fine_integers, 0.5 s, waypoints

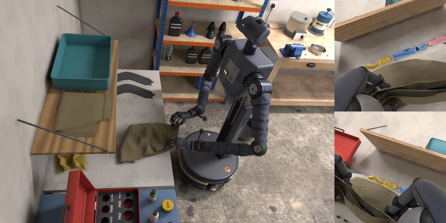R 456 59 835, 68 30 -67, 71 -8 70, 1, tips 15 34 125, 22 50 126, 4 50 125, -12 47 122, -27 67 109. L 513 172 817, 44 -48 -76, -80 18 -58, 0, tips 19 -52 119, 20 -69 124, 2 -56 129, -13 -59 122, -28 -88 110. Base. Camera 1039 1058 2204, -31 -61 -73, -94 32 13
45575,5882,83469,18049,18904,10805,119,1509,3371,12476,2164,4981,12552,370,5000,12542,-1220,4686,12191,-2719,6683,10913,51301,17194,81702,-16465,23428,-10576,0,1946,-5196,11890,1979,-6920,12437,175,-5566,12896,-1285,-5853,12212,-2771,-8761,10972,0,0,0

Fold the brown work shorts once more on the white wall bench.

45589,5886,83453,18046,18910,10800,0,1623,5214,11867,1999,3869,12132,431,4454,12259,-1215,4747,12150,-2703,6677,10913,50866,17275,81768,-16557,23461,-10532,0,1945,-6998,10889,2012,-6033,12231,529,-3647,11941,-1247,-5546,12164,-2775,-8791,10993,14,0,3
